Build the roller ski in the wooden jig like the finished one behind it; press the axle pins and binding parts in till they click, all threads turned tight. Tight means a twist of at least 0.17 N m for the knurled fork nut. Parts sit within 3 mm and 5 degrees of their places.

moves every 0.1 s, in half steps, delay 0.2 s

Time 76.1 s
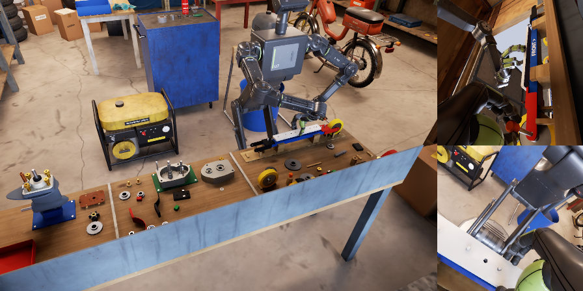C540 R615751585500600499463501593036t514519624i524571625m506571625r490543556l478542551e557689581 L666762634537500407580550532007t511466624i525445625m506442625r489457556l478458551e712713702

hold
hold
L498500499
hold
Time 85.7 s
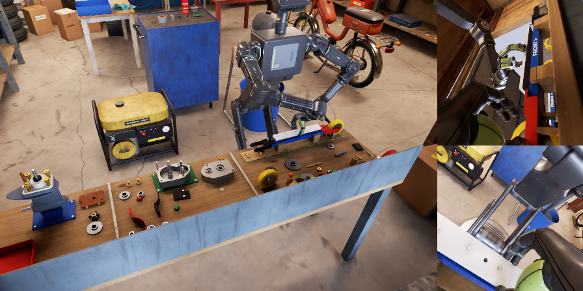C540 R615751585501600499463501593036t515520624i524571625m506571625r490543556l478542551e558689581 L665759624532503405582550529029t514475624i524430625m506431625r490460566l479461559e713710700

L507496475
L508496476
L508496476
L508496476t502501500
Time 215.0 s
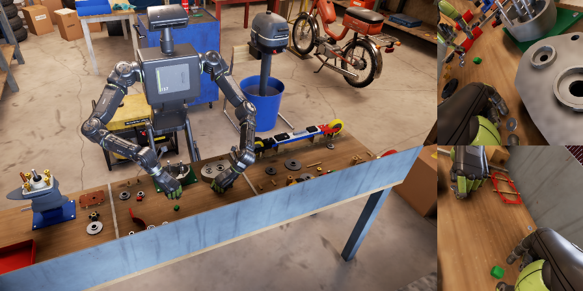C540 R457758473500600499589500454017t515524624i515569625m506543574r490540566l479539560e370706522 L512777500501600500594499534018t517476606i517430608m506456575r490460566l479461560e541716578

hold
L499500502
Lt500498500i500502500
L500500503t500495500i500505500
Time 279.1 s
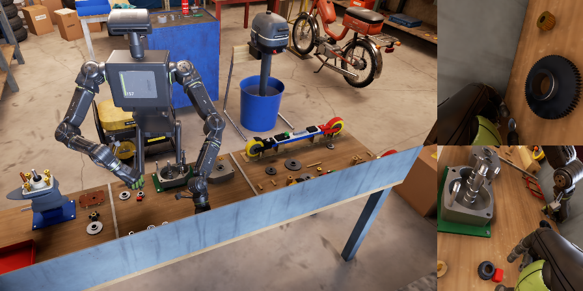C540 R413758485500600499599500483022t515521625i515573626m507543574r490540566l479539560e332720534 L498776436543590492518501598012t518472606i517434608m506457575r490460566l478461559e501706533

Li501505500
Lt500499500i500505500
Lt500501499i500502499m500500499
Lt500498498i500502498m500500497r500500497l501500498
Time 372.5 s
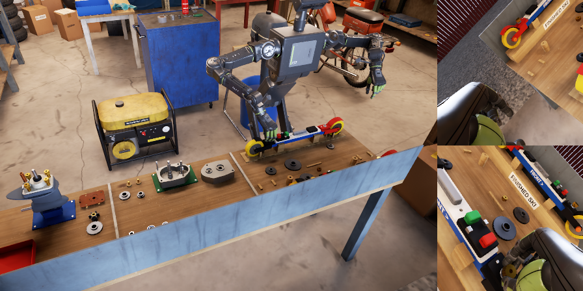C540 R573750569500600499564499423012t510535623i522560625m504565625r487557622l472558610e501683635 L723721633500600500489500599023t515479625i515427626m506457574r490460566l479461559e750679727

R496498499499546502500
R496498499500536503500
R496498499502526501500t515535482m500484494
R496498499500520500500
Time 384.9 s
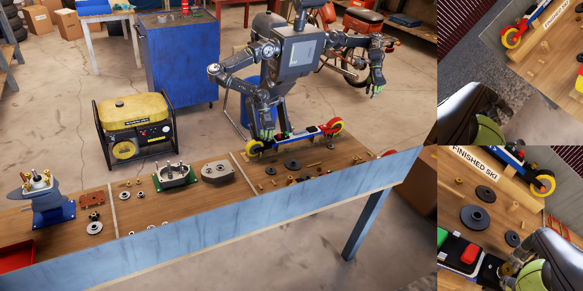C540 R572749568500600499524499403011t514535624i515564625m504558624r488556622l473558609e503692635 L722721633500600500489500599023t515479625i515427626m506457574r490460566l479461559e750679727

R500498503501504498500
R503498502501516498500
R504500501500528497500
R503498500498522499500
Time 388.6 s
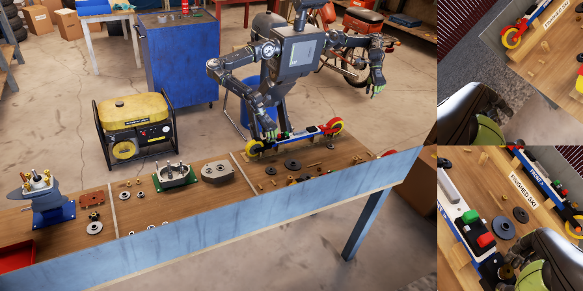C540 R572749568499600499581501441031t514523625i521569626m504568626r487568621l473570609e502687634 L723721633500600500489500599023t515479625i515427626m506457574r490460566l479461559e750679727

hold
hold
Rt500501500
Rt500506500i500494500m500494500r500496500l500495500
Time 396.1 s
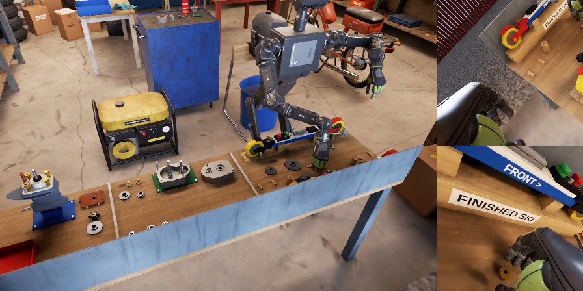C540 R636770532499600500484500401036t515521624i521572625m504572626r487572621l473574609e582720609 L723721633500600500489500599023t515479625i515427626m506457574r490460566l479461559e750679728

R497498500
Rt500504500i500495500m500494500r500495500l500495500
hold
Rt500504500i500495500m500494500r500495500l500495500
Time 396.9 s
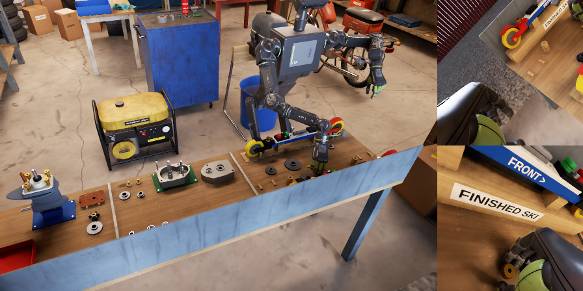C540 R636771532499600500484499401022t515527624i521565625m504563626r487565621l473566609e582721609 L723721633500600500489500599023t515479625i515427626m506457574r490460566l479461559e750679728

Rt500504500i500495500m500494499r500495500l500496500
Rt500499500i500495500m500499500r500495500l500496500
Rt500504499i500498499m500499499r500494500l500494500
Rt501510497i499497498m500498499
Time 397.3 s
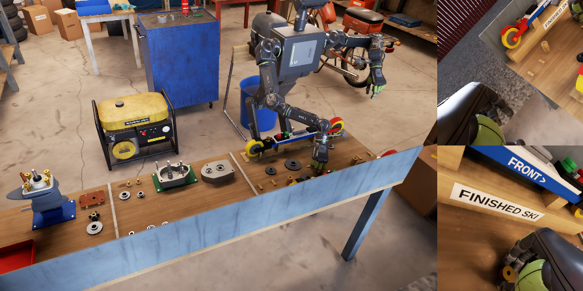C540 R636771533499600500484499401016t515528625i521560626m504558626r487559622l473562609e582721609 L723721633500600500489500599023t515479625i515427626m506457574r490460566l479461559e750679728

Rt501517495i499495497m500497498
Rt501511498i499496499
Rt500509498i500494498l500499500
Rm501495498
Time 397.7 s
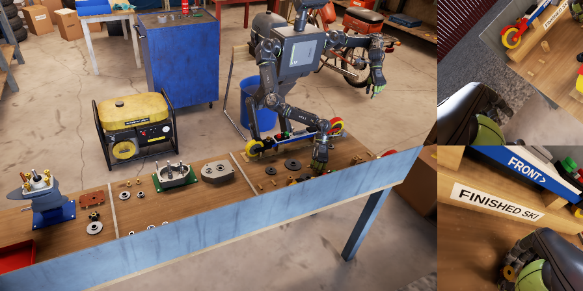C540 R636771532499600500484499401015t515530624i521561625m503559625r487554622l473557609e582721609 L723721633500600500489500599023t515479625i515427626m506457574r490460566l479461559e750679728

hold
hold
R497484500
R497468500t501510498m500496499
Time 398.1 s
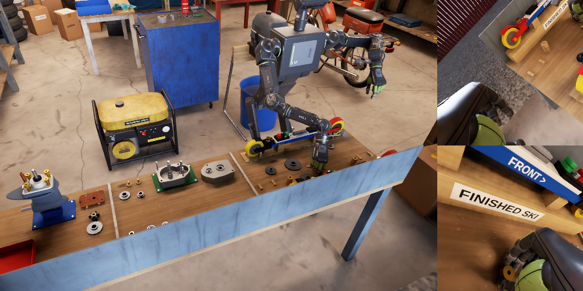C540 R636771533499600500484499401015t515530624i521561625m504559625r487554621l473556609e582721609 L723721633500600500489500599023t515479625i515427626m506457574r490460566l479461559e750679728

R497454500
R499446502t501511497
R499446502i499494498
R497454500m500495498
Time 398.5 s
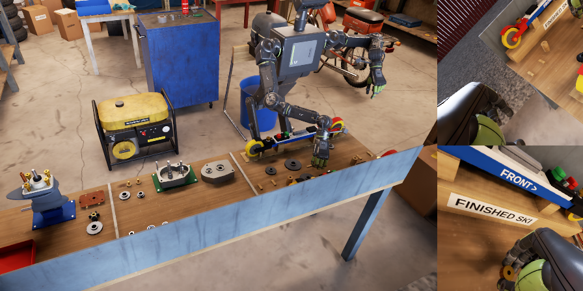C540 R636763533499600499484499401015t515530624i521561625m504559626r487554621l473556609e581719607 L723721633500600500489500599023t515479625i515427626m506457574r490460566l479461559e750679728

R497474500i499493498
Rt500511497
Rt500512497m501495498
Ri500492498
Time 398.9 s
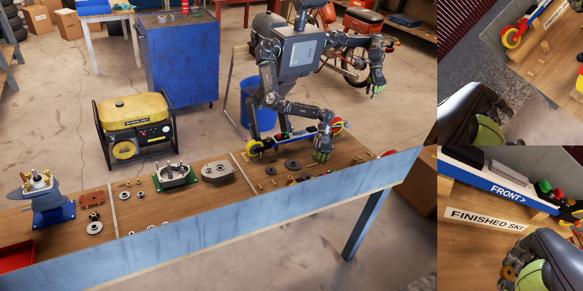C540 R636757532499600500484499401014t515530624i521561625m503559626r487554621l473556609e580717606 L723721633500600500489500599023t515479625i515427626m506457574r490460566l479461559e750679728

B499501500
Rt501513496 B495506500
B486516501
B476528501
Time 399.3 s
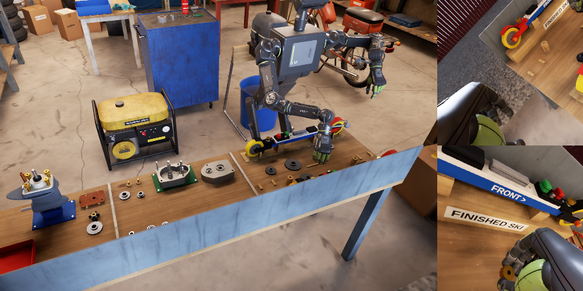C540 R636758533500600500484500401014t515530624i521560625m504559626r487554621l473556609e581717607 L723721633500600500489500599023t515479625i515427626m506457574r490460566l479461559e751679729

B468537501
B463543500
B462545500
B464542500
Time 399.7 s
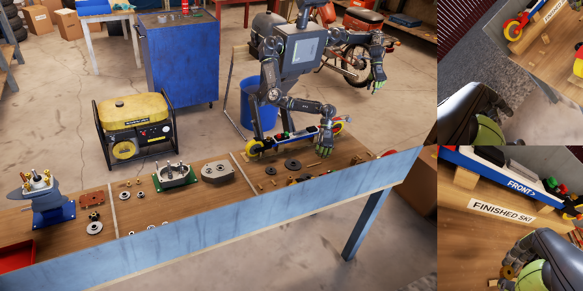C540 R646757551500600499484499401014t515530624i521561626m504559626r487554621l473556609e590718624 L732720652500600500488500599023t515479625i515427626m506457574r490460566l479461559e759678747

B469536501
R495502494501500498500 B476528501
B485517500
hold
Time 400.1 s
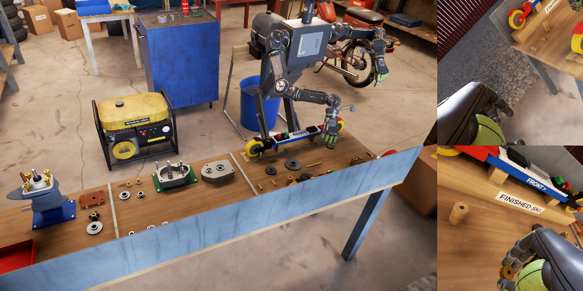C540 R656757570499600499484499401014t515530624i521561626m504559626r487554621l473556609e600717643 L743721671499600500488500599023t515479625i515427626m506457574r490460566l479461559e770679764

R494502495
hold
hold
hold
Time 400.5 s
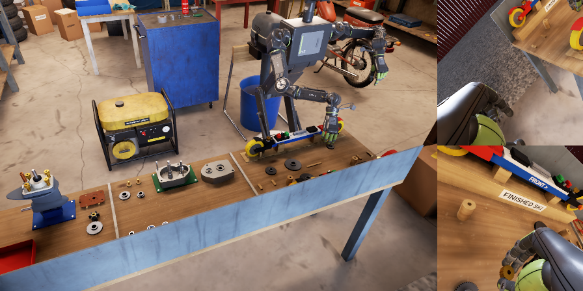C540 R656758570500600500484500401014t515530624i521561626m504559626r487554621l473556609e600717645 L742720671500600500489500599023t515479625i515427626m506457574r490460566l479461559e770680766

hold
hold
hold
hold
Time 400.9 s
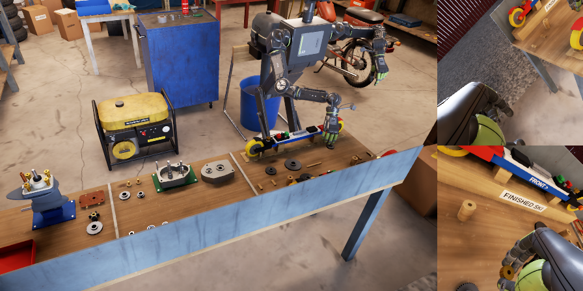C540 R657757572500600499484499401014t515530624i521561626m504559626r487554621l473556609e601718645 L743721672499600500488500599023t515479625i515427626m506457574r490460566l479461559e770679767

hold
R498482529500482500500 L498498503
R500466558500466500500
R499454580498458499500
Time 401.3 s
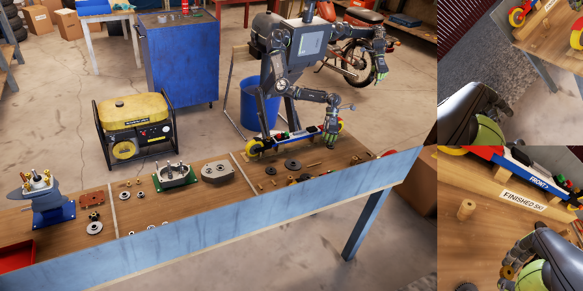C540 R657756573500600500489500401014t515530624i521561626m504559626r487554621l473556609e599718645 L743721672500600500488500599023t515479625i515427626m506457574r490460566l479461559e770679767

R500450588501458498500
R499450593501458498500
R500456586500460500500
R499478570500466500500e462502506
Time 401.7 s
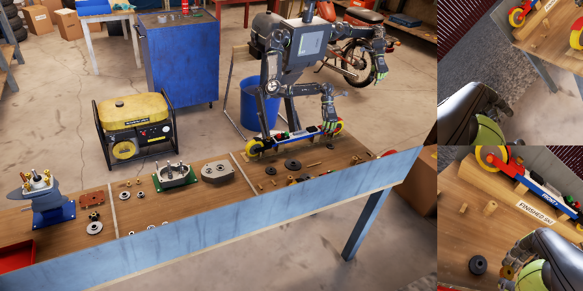C540 R657746591500600499519499402014t515530624i521561626m504559626r487554621l473556609e586722648 L743721672500600500488500599023t515479625i515427626m506457574r490460566l479461559e770679767

R499500550503476500500
R499506527
hold
hold
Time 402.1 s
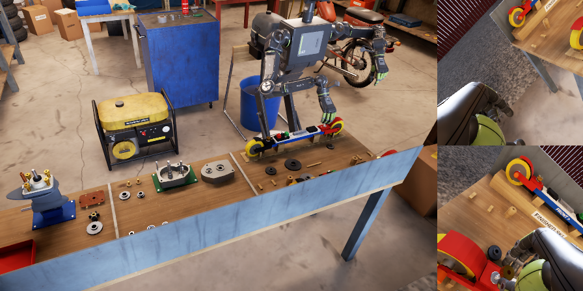C540 R657744602500600499536499407014t515530624i521561626m504559626r487554621l473556609e580723650 L743721672500600500488500599023t515479625i515427626m506457574r490460566l479461559e770679767

hold
hold
L496498502
L493496502
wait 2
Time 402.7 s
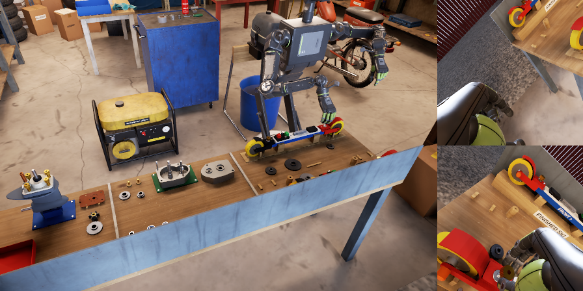C540 R657745602500600500536500407014t515530624i521561626m504559626r487554621l473556609e580723650 L743721672500600500488500599023t515479625i515427626m506457574r490460566l479461559e770679767

hold
R497500500
R497502498m500494497
R497504498
R498506499
R497508500
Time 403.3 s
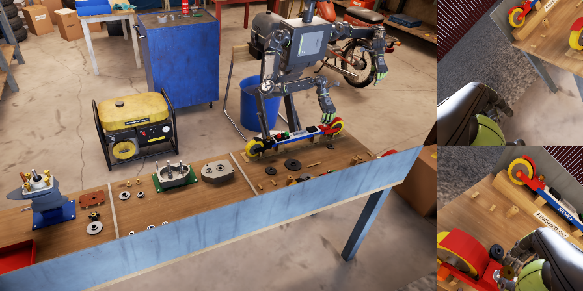C540 R657745602500600500536500407014t515530624i521561626m504559626r487554621l473556609e580723650 L743721672500600500488500599023t515479625i515427626m506457574r490460566l479461559e770679767

R497508500
R497508500
R499508502
R498508503
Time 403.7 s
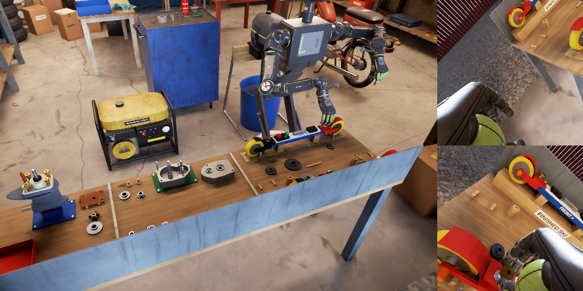C540 R657747601500600500536500407014t515530624i521561626m504558625r487554621l473556609e580724650 L743721672500600500488500599023t515479625i515427626m506457574r490460566l479461559e770679767

R498508503
R497506500
hold
R497498500
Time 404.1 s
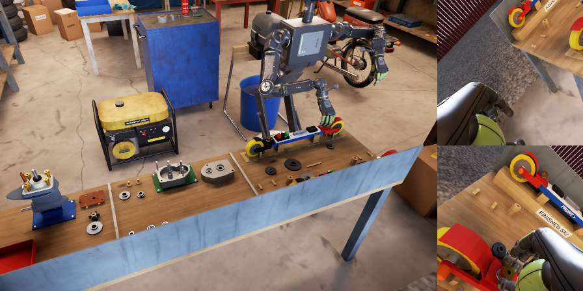C540 R657749601500600499536499407014t515530624i521561626m503558625r487554621l473556609e580725651 L743721672500600500488500599023t515479625i515427626m506457574r490460566l479461559e770679767

R499498502
hold
hold
hold
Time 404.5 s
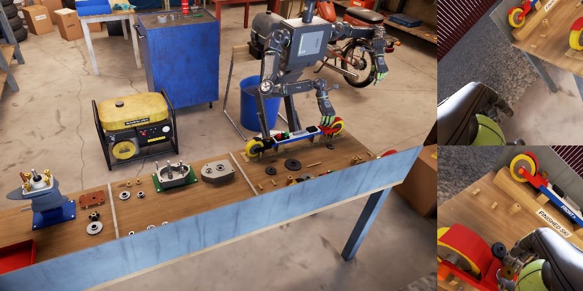C540 R657749601500600500536500407014t515530624i521560625m503558625r487554621l473556609e580725651 L743721672500600500488500599023t515479625i515427626m506457574r490460566l479461559e770679767

hold
Rt501512497m501495498
Rt500506499i500497499m500498499
Rt500499500i500501500m500501500
Rt500498500i500503500m500502500r500503500l500503500
Rt500496500i500504500m500504500r500505500l500505500
Rt500489500i500512500m500514500r500519500l499516500
Rt500487500i500514500m500519499l500520500
Rt500492500i500511500m500514500l499516500
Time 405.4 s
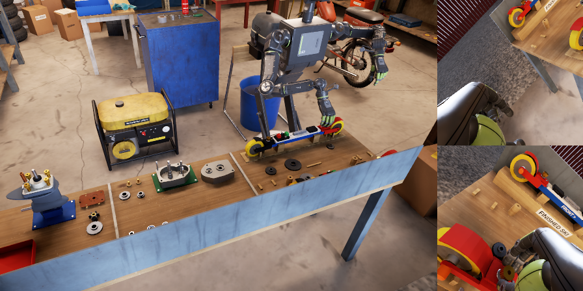C540 R657749602500600500536500407021t515527624i521564626m504562625r487558621l473560609e580725651 L743721672500600500488500599023t515479625i515427626m506457574r490460566l479461559e770679767

Rm500505500r500508500l500509500
hold
hold
hold
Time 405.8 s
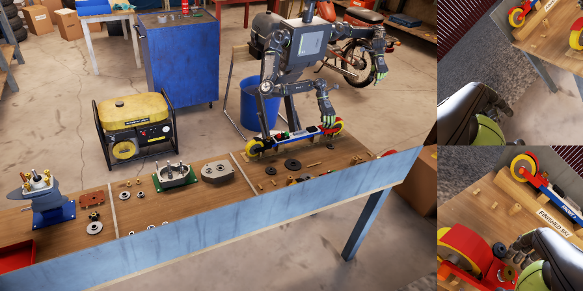C540 R657749602500600500536500407045t515517624i521576626m503577625r487575622l472578609e580725651 L743721672500600500488500599023t515479625i515427626m506457574r490460566l479461559e770679767

hold
R502496494
R508496483
R513498480
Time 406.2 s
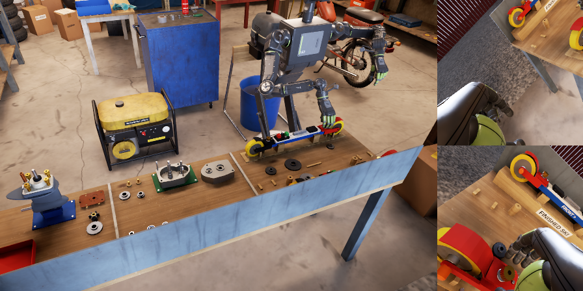C540 R658749601500600500536500407044t515517624i521577626m503576625r487577622l472579609e580725651 L743720672500600500488500599023t515479625i515427626m506457574r490460566l479461559e770679767

R514498485498498499500
R514498488
R512498484t500503500
R509496479t501506500
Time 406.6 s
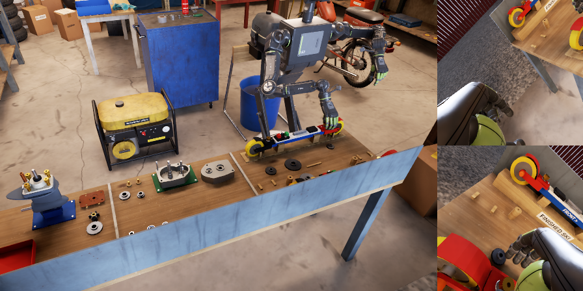C540 R661749598500600499537499407049t515512625i521577626m503576625r487577622l472579609e584724649 L743720672500600500488500599023t515479625i515427626m506457574r490460566l479461559e770679767

R504496475t500509500
R495498474t498512499
R486498476t496512499
R478498486t493509499
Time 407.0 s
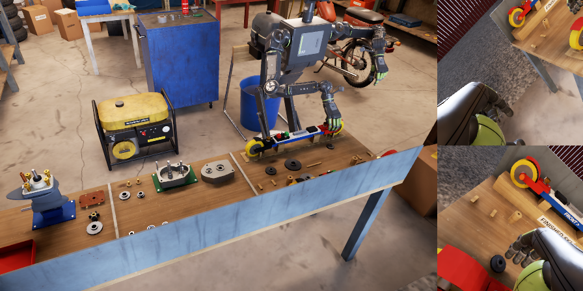C540 R663749594501600499537499407047t520514625i521577626m503576625r487577622l472579609e586722648 L743721672499600500488500599023t515479625i515427626m506457574r490460566l479461559e770679767

R472500496t492504499
R474500508t492499500
R478500516t495496500
R486500522t497493501
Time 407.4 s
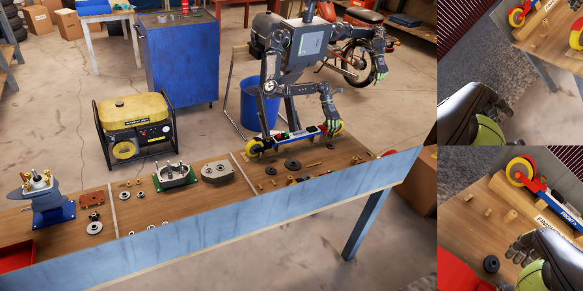C540 R659748592501600499537499407034t514527623i521577626m503576625r487577622l472579609e583722648 L743720672500600500488500599023t515479625i515427626m506457574r490460566l479461559e770679767

R492502527t500490501
R500502526t502488501
R507502523t505488501
R515498517t507491501
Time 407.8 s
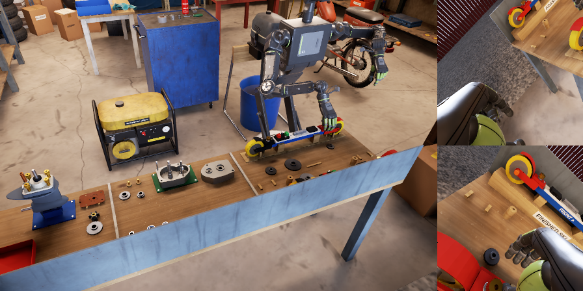C540 R657749596500600499537499407040t508521623i521577626m503576625r487577622l472579609e581723650 L742720672500600500488500599023t515479625i515427626m506457574r490460566l479461559e770679767

R520498507t508495501
R518498496t507499501
R515498487t505503501
R509498482t503506500
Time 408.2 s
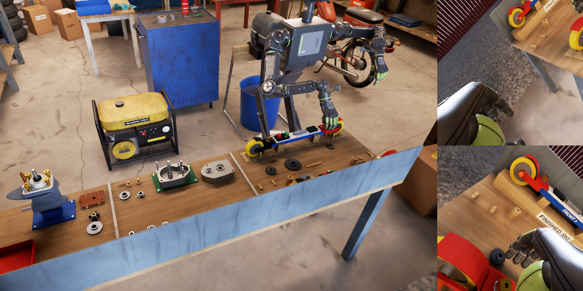C540 R661749597501600499537499407052t515509624i521577626m503576625r487577622l472579609e584724650 L743721672500600500488500599023t515479625i515427626m506457574r490460566l479461559e770679767

R503498480t501508500
R494496478t498510500
R486496479t496510500
R480500487t494508499
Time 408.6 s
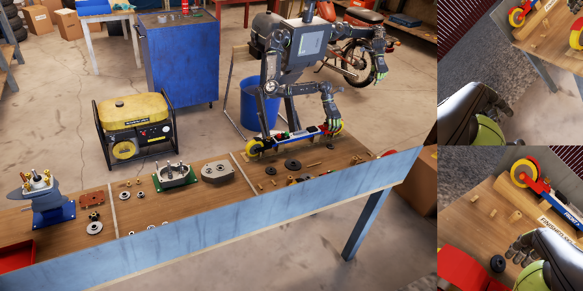C540 R663749593501600499537499407048t522513625i521577626m503576625r487577622l472579609e586723648 L743721672500600500488500599023t515479625i515427626m506457574r490460566l479461559e770679767

R475500493t491507499
R472500504t489503499
R473502515t489498500
R480502523t491493500
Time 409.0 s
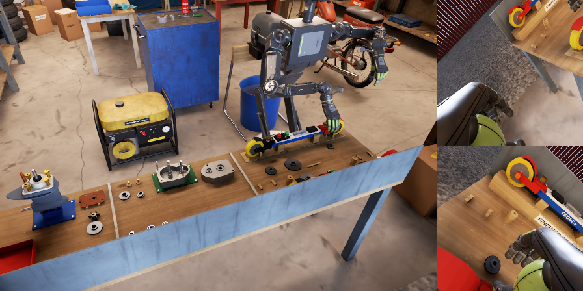C540 R660748592501600499537498407035t518526623i521577626m503576625r487577622l472579609e584722648 L743721672500600500488500599023t515479625i515427626m506457574r490460566l479461559e770679767

R488504529502500501500t494489501
R498502529t498486502
R508502526t502487502
R515500517t506491501
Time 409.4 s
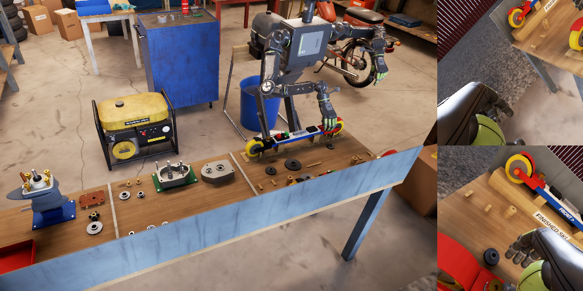C540 R657749596500600499537499407040t507521623i521577626m503576625r487577622l472579609e581724650 L742720672500600500489500599023t515479625i515427626m506457574r490460566l479461559e770679767

R518498506t507495501
R516498495t507499500
R513498487t506502500
R509498482t504505500
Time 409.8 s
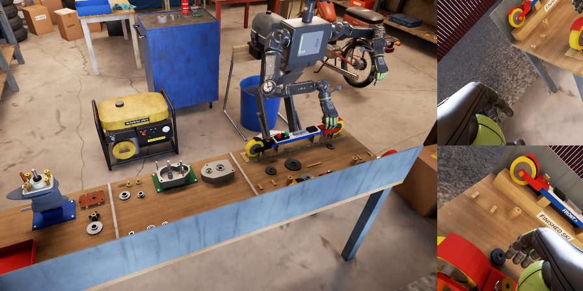C540 R661749597500600499537499407052t513510625i521577626m503576625r487577622l472579609e584724650 L743721672500600500488500599023t515479625i515427626m506457574r490460566l479461559e770679767

R503498477t502508500
R494498478t499510500e500488490
R487498480t497511500
R478500486t494511499
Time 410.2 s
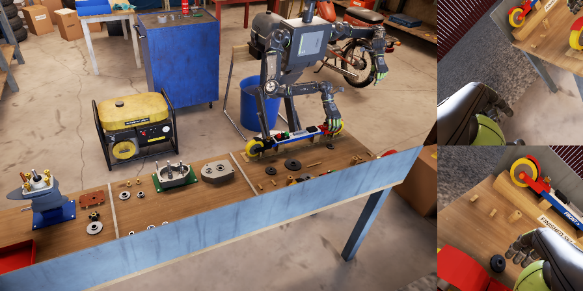C540 R663749594501600500537499407050t521511625i521577626m503576625r487577622l472579609e587723648 L743721672500600500488500599023t515479625i515427626m506457574r490460566l479461559e770679767

R473500492t491508499
R472500504t489503499
R475502516t490498500
R480502523t492493501
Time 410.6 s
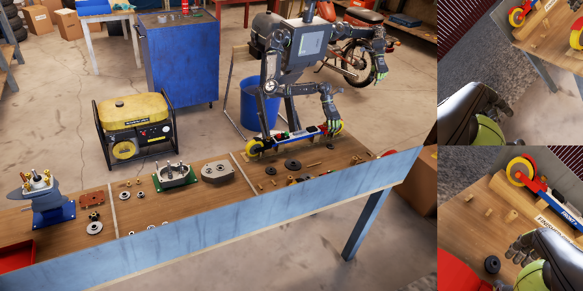C540 R660749592501600499537499407034t518527623i521577626m503576625r487577622l472579609e584722648 L743721672500600500488500599023t515479625i515427626m506457574r490460566l479461559e770679767

R488502529t495489501
R498502529t499486502
R506502525t503485502
R512502527t506488502
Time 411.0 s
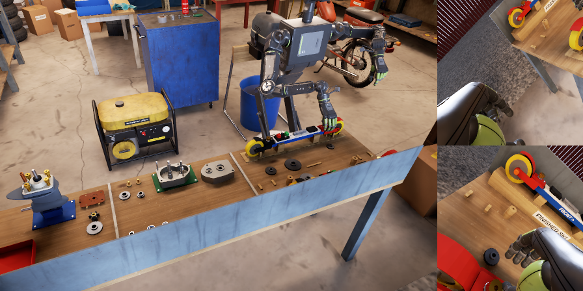C540 R657749595500600499537499407038t507523623i521577626m503576625r487577622l472579609e581723650 L742720672500600500489500599023t515479625i515427626m506457574r490460566l479461559e770679767

R514500528t508493501
R510500523t506499500
Rt503504500
Rt501505500
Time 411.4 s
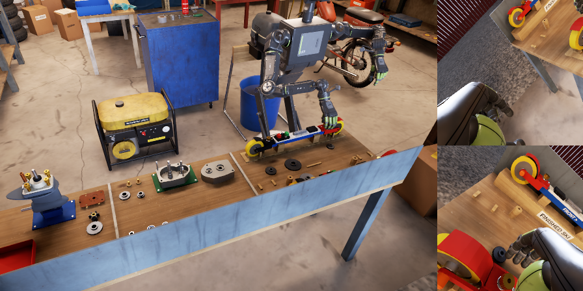C540 R660749601500600499537499407050t514511625i521577626m503576625r487577622l472579609e582725651 L743721672499600500488500599023t515479625i515427626m506457574r490460566l479461559e770679767

Rt500505500
hold
hold
R493496492
R491496485
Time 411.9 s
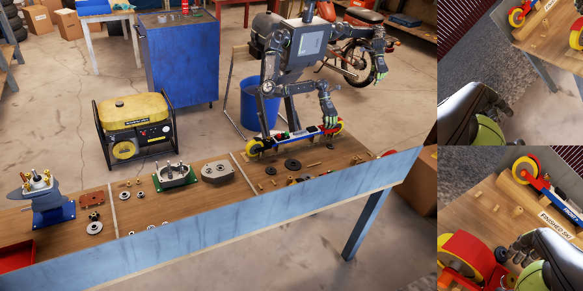C540 R660749601500600499537499407044t515517625i521577626m503576625r487577622l472579609e582725651 L743720672500600500488500599023t515479625i515427626m506457574r490460566l479461559e770679767

R497498485
R507498488
R514498485
R513498483
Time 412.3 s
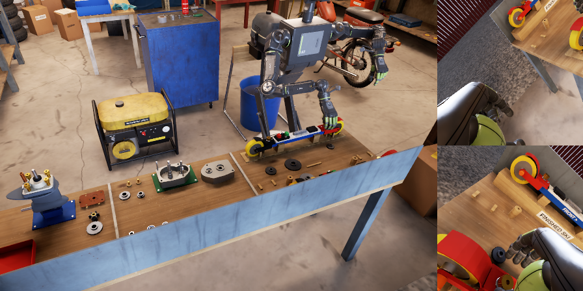C540 R660749598500600500537499407046t515515625i521577626m503576625r487577622l472579609e583724650 L743720672500600500488500599023t515479625i515427626m506457574r490460566l479461559e770679767

R509498479t500508499
R501498476t500512499
R491498475t497514499
R483498479t495514499
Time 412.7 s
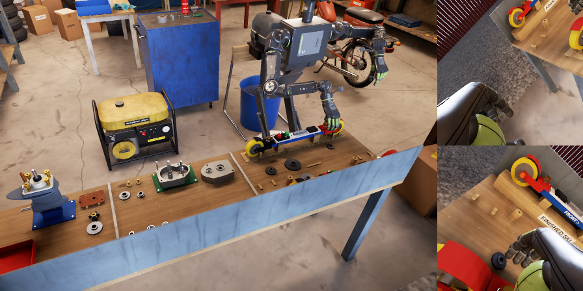C540 R663749595500600500537500407053t518509625i521577626m503576625r487577622l472579609e587723649 L743721672500600500488500599023t515479625i515427626m506457574r490460566l479461559e770679767

R475500486t492510499
R473502499t491503499
R477500513t493498500
R483500519t496495500
